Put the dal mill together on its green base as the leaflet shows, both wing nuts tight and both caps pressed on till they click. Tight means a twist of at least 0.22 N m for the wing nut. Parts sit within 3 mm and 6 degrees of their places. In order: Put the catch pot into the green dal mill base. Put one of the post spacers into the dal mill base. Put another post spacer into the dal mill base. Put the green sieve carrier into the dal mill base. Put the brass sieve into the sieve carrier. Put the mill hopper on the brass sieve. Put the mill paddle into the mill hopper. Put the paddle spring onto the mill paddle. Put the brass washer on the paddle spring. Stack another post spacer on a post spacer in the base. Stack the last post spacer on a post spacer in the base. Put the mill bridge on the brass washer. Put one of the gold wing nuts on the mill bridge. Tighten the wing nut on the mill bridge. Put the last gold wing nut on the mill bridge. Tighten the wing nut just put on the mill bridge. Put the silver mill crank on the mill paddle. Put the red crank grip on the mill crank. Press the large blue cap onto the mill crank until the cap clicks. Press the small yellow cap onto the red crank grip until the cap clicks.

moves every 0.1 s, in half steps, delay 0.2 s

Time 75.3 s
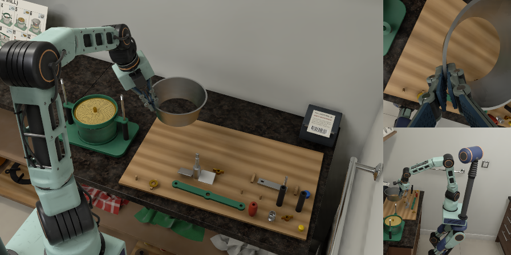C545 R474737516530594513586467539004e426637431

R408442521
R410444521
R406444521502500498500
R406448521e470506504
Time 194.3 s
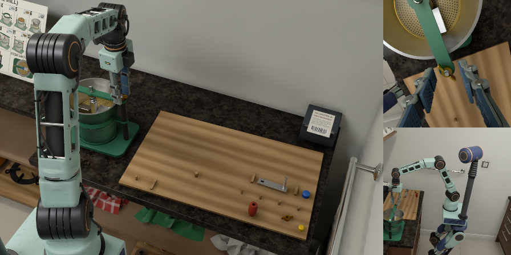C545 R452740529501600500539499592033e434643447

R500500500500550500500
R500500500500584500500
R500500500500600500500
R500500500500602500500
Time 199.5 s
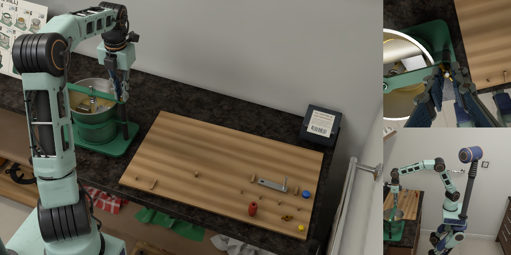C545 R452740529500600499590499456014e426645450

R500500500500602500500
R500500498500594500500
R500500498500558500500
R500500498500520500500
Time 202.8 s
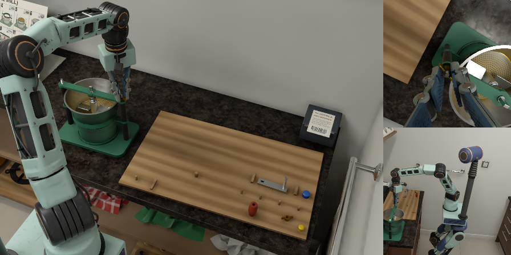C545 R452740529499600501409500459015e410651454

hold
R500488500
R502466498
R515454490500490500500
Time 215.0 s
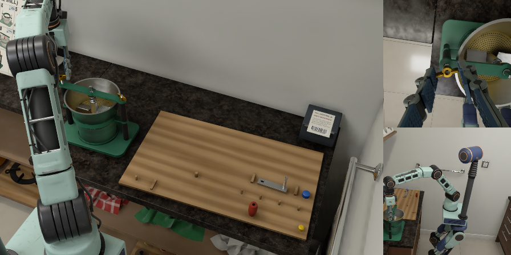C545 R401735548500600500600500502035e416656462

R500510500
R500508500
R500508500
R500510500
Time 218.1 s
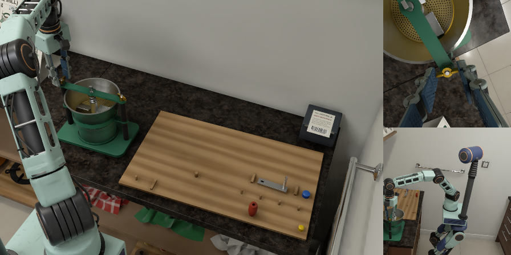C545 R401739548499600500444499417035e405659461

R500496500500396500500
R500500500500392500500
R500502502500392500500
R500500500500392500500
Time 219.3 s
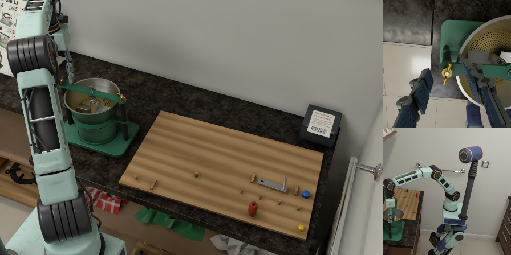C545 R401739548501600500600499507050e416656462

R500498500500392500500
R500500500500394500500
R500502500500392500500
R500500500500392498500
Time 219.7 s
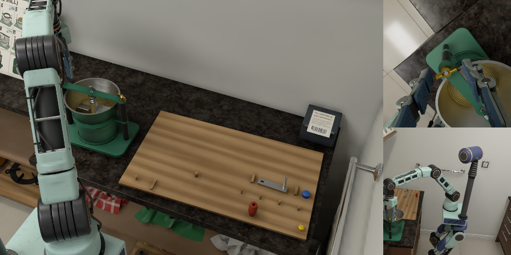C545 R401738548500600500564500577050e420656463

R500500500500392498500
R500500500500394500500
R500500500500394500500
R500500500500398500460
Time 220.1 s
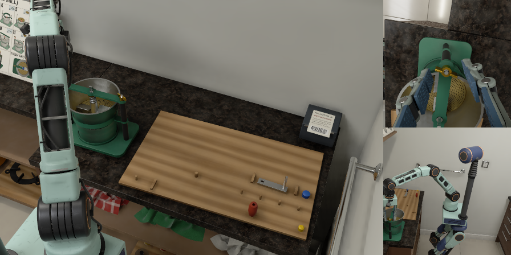C545 R401739548500600500486500599050e425656464

R500500500500422500460
R500500500500454500460
R500500500500484500461
R500500500500510500500
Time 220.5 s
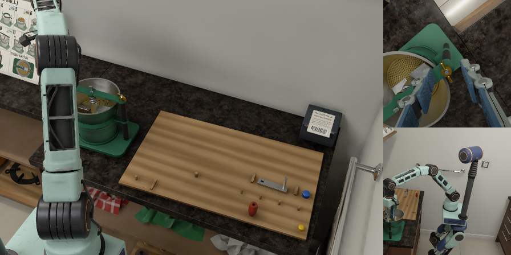C545 R401739548500600501424499565039e429656465

R500500500500550500500
R500500500500584500500
R500500500500598500500
R500500500500600500500
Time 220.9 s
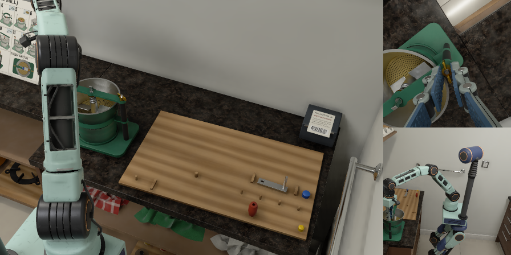C545 R401739548500600500430500572015e428656465

R500500502500600500500
R500500502500600500500
R500500502502600500500
R500500502502600500500
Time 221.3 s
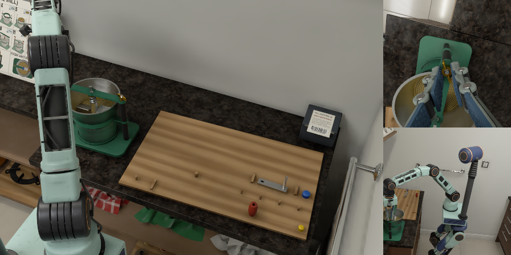C545 R401739548500600500498500600015e425656464

R500500502500600500500e475500495
R500500502500600500500
R500500502502600500500
R500500502502600500500
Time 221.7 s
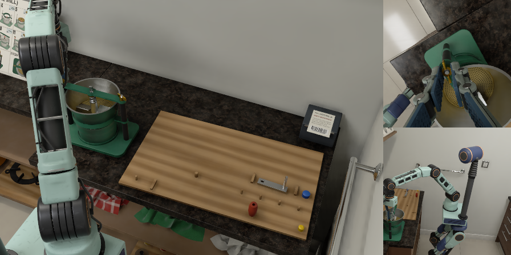C545 R401739547500600499568500574015e420656463

R500500504502600500500
R500500504502602500500
R500500504502602500500
R502500504502600500500
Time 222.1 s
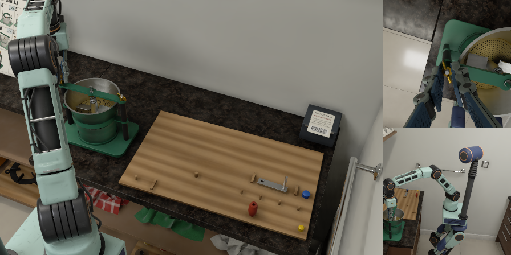C545 R401739547500600499600500507015e416656462

R502500502502598500500
R502500502502598500500
R502500502502600500500
R502500502500594500500
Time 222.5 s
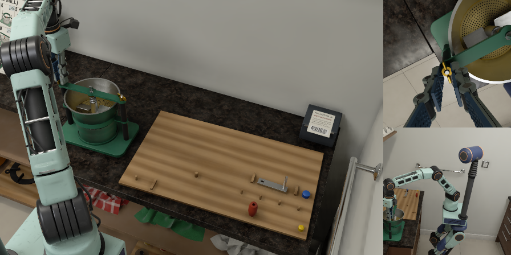C545 R401739547500600499577500436015e412657462

R502500502500558500500
R502500502502520500500
hold
R502500502500500498500
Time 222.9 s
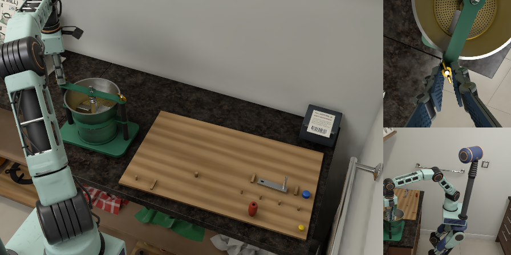C545 R401739548499600499524499403015e409657461

hold
hold
R502500502500492500529
R502500502500476500500
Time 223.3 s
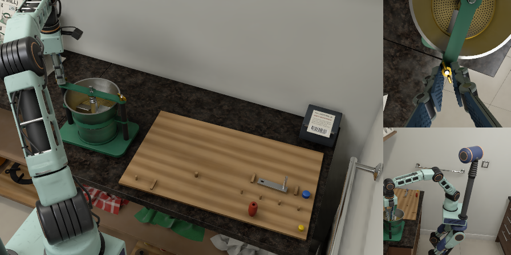C545 R401739548500600499522499403015e409657461

R502500500500442500500
R500500498500408500500e510498499
R500500500500392500500
R500502500500388500500
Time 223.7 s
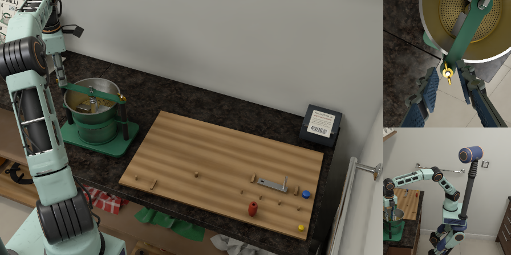C545 R401739548500600500543500410038e410657461

R500500500500390498500
R500500500500392498500
R500500500498392500500
R502500500498390500500
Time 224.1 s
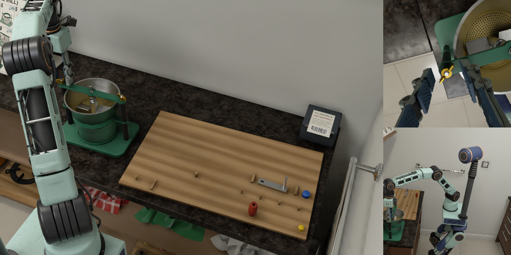C545 R401739548500600500596500471044e414656462

R500500502500388500500
R498500500500388500500
R500500500500390500500
R500500500500390500500
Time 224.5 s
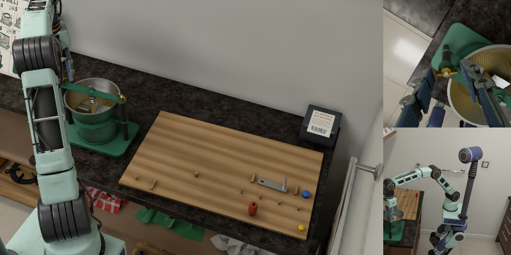C545 R401739548500600500586500551044e419656463

R500500500500390498500
R500500500500396498460
R500500500500422500460
R502500500500452500460
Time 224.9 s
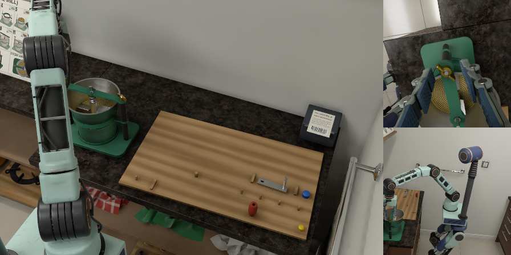C545 R401739548500600500519500598044e423656464

R500500500500484500500
R498500500500512500500
R498500502500550500500
R498500502500584500500
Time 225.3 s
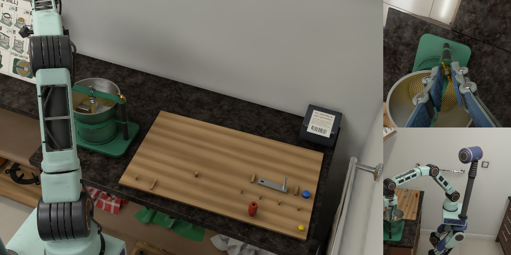C545 R402739548500600500479500598015e426656464

R498500502500600502500e475498495
R498500502502602502500
R498500502502604500500
R498500502500604500500
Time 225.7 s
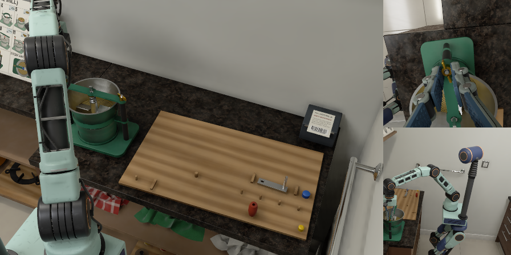C545 R402739547500600500531500595015e422656464

R498500504500602500500
R500500504502602500500
R500500504502604500500
R500500504502604500500
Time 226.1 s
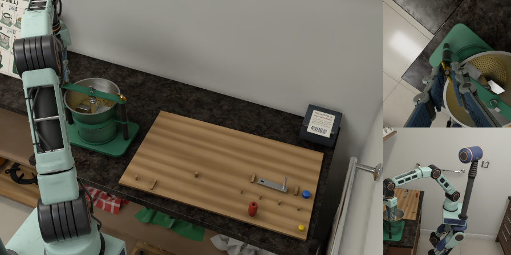C545 R401739547500600499589500547015e418656463

R500500502502604500500
R502500500502602500500
R502500500502602500500
R502500500500602500500
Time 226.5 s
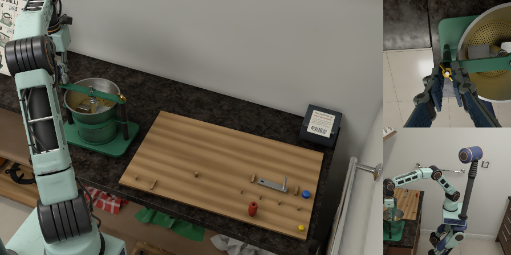C545 R401739548500600499596500471014e414657462

R500500500500600500500
R500500500500592500500
R500500500500558500500
hold
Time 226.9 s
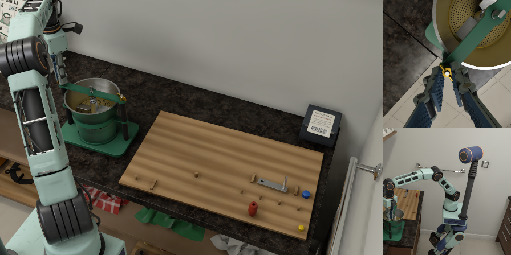C545 R401739548500600499548500412014e411657462

hold
hold
R500500500502492500530
R500500500500478500500
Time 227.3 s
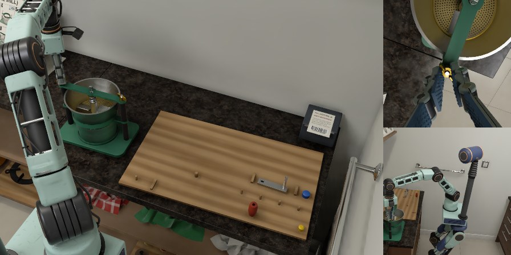C545 R401739548500600499525499403014e409658461

R500500500500444500500e504500502
R500502502500408500500
R500500500500394498500
R502500500500392498500
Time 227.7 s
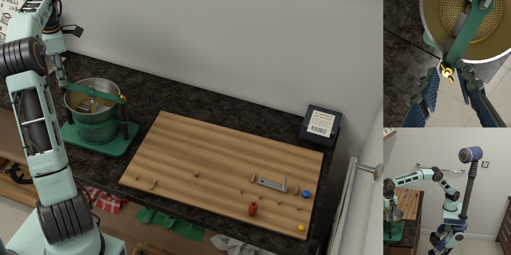C545 R401739548500600500545500411036e410657461

R500500500500390500500
R500500500498390500500
R500498500498390500500
R500500500500390500500
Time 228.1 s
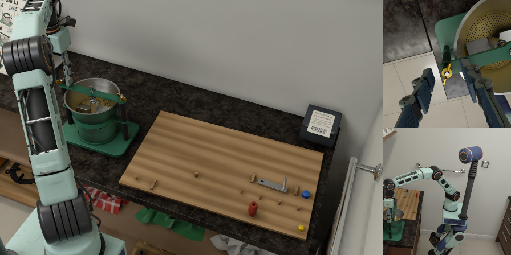C545 R401739548500600500596500473044e414656462

R500500500500392500500
R500500500500392498500
R500500502500390498500
R500500500500390500500
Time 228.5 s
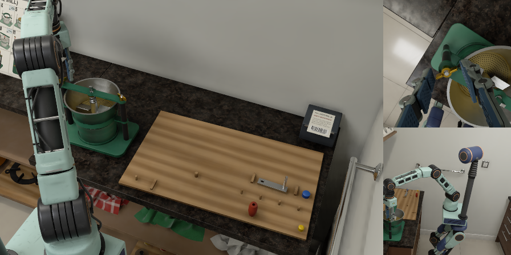C545 R401739548500600500585500553044e419656463

R500500500498390500500e515500504
R500500500498394500460
R500500500500420500460
R502500500500452500460
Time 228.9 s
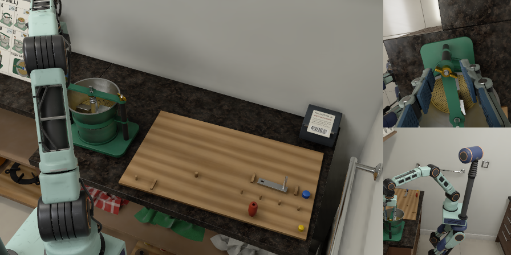C545 R401739548500600500518500598044e423656464

R500500500500484500468
R500500500500512500500
R498500502500550500500
R498500502502584500500
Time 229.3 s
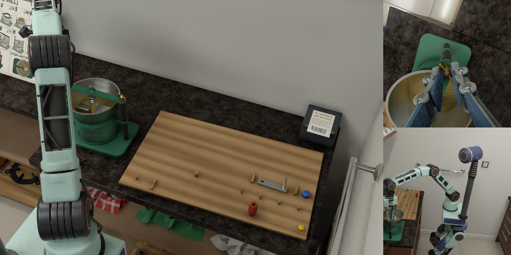C545 R401739548500600500477500597015e425656464

R498500502502600500500
R498500502502604500500
R498500502502602500500
R500500502502602502500
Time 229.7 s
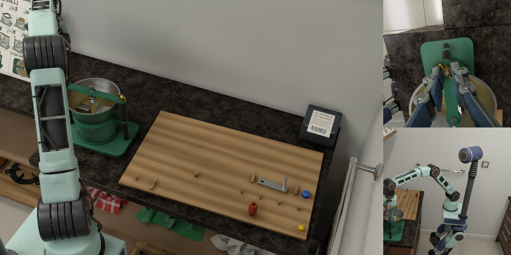C545 R401739547500600500531500595014e422656464

R500500502502602502500
R500500504502604500500
R500500504500602500500
R500500504502602500500
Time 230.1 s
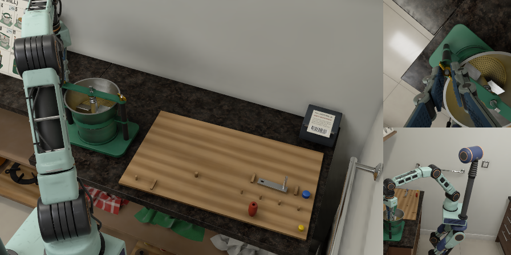C545 R401739547500600500588500547014e419656463

R500502504502604500500
R502502504502602500500e475504495
R502502504502602500500
R502502504502604500500
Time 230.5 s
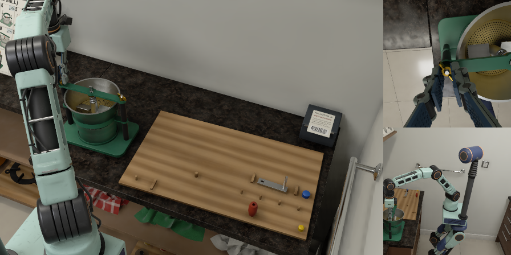C545 R401739547500600499596500471014e415656462

R502502502502604500500
R502502502502596500500
R502500502502560500500
R504500502500522498500
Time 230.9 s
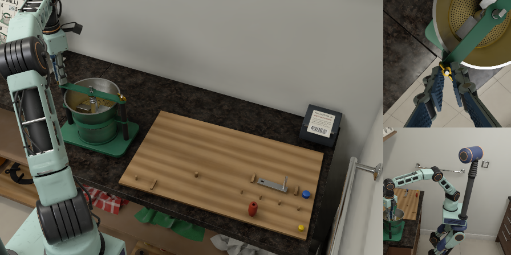C545 R401739548499600499549500413014e410657461

hold
hold
R504500502500492500530
R504500502500478500500
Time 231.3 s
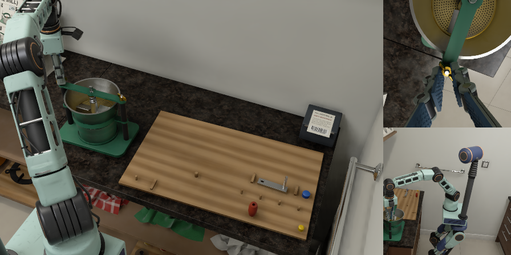C545 R401739548500600499523499403014e409658461

R504500502500442498500
R498500500500406498500
R498500500500392500500
R500500500500392500500
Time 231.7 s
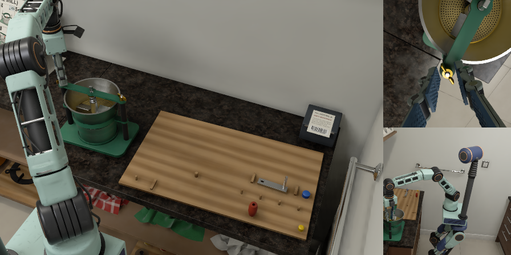C545 R402739548500600499544499410033e410657462

R500500500500390500500
R498500500500388500500
R500500500498390500500
R500500500498390500500e512500503
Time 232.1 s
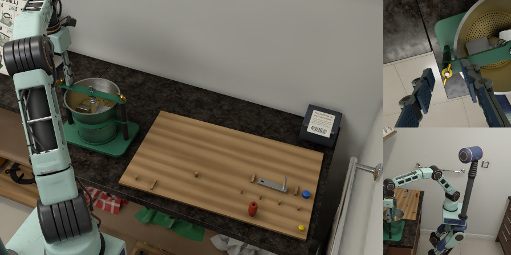C545 R401739548500600500596500472044e415656462

R500500500500392500500
R500500500500392500500
R502500500500392498500
R500500500500390498500
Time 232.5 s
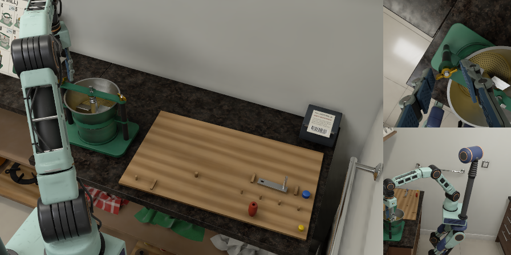C545 R401739548500600500585500553044e418656463

R498500500500388500500
R500500500500396500460
R502500500500424500460
R500500500500452500460
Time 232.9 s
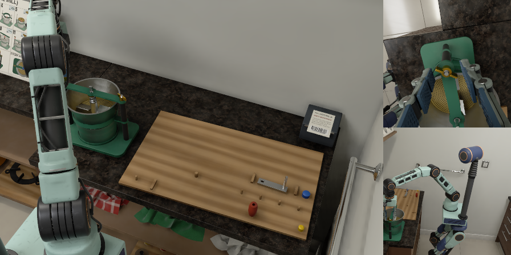C545 R401739548500600500517500598044e423656464

R500500500500482500500
R500500500500510500500
R500500502500550500500
R500500502500586500500
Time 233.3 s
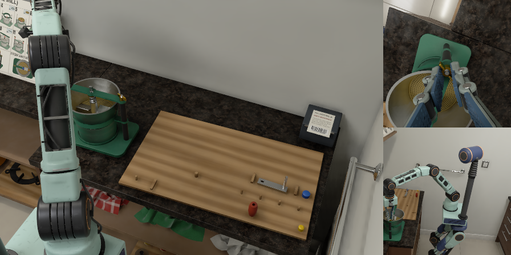C545 R401739548500600500478500598015e425656464

R500500502500602500500
R500500502500604500500
R500500502502602500500
R500500502502604500500
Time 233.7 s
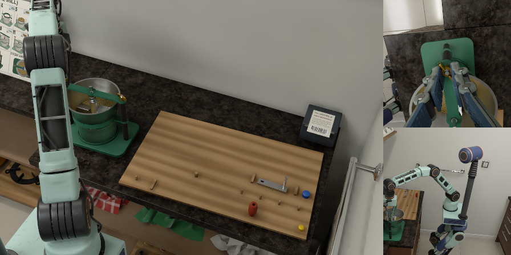C545 R401739548500600500531500595014e423656464

R500500502502604500500
R500500502502604500500
R500500502502604500500
R500500502502602500500
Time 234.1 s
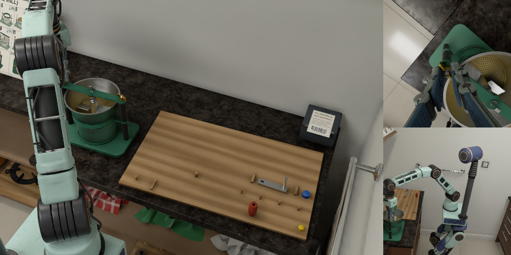C545 R401739547500600500589500546014e419656463

R500500502502600500500e475504495
R502500502502602500500
R502500502502602500500
R502500502502602500500
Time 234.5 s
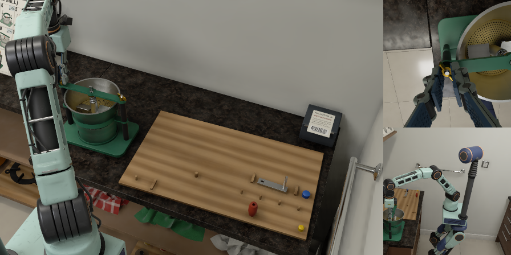C545 R401739547500600499596500471014e414657462

R502500502502602500500
R502500502502594500500
R502500502502560500500
hold
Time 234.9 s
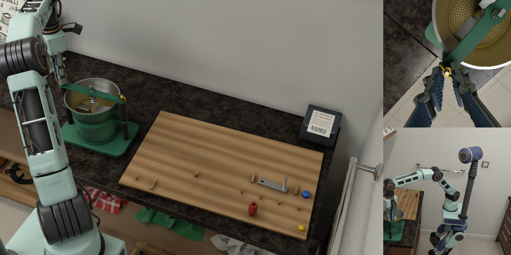C545 R401739548500600499548500412014e410657461

hold
hold
R502500502500492500530
R502500502500478500500
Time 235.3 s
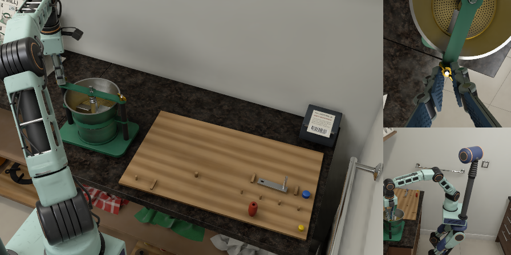C545 R401739548500600500523500403014e409658461

R502502500500442500500
R500500498500408500500
R500500500500392498500
R500500500500390498500
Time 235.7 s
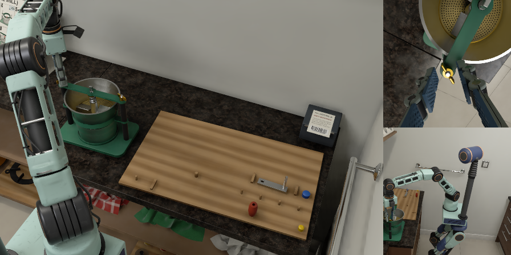C545 R401739548500600500543500410040e410657461

R498500500500388500500e514496502
R500500500500390500500
R500500500498390500500
R500500500498392498500
